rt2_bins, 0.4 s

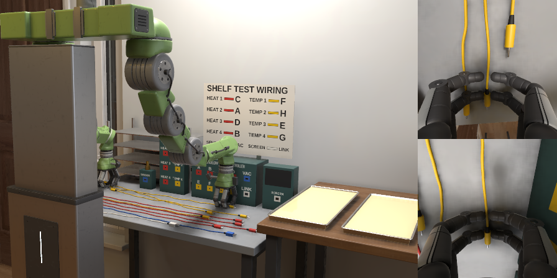R 590 -203 798, 0 0 -100, 100 -1 0, 5, tips 18 -10 131, 18 11 131, -18 13 131, -18 -13 131. L 591 424 798, 0 0 -100, -99 15 0, 9, tips 19 12 130, 18 -13 131, -18 -13 131, -18 13 131. Base. Camera -1061 -1027 1351, 87 48 -14, 48 -88 1

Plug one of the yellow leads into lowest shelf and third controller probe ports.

0 128 128 128 128 128 128 255 128 131 128 128 123 128 128 130 128 128 126 128 128 128 128 128 128 128 255 128 123 128 128 133 128 128 127 128 128 130 128 128 128 128
